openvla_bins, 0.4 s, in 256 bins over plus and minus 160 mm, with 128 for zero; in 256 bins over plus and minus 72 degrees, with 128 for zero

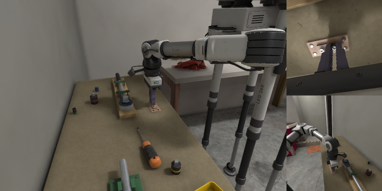R 40 23 790, 3 90 44, -23 -42 88, 9. Camera 392, -4 -90 -44

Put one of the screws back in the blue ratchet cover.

125 93 112 128 128 128 15
